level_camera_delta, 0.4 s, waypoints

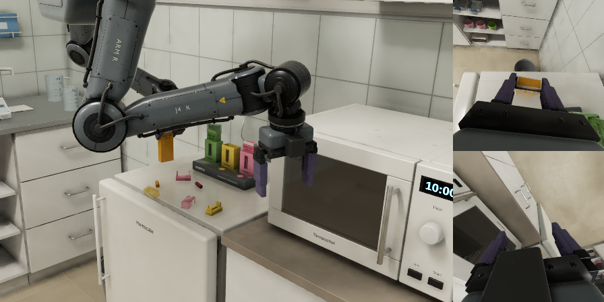R 124 362 895, 5 99 11, -92 9 -38, 94. L -201 475 1609, -42 66 62, 83 0 56, 49. Base. Camera 615, 1 31 95, 100 -2 0

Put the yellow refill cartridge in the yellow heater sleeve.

R500500500 L575425494500552500495 B500500500
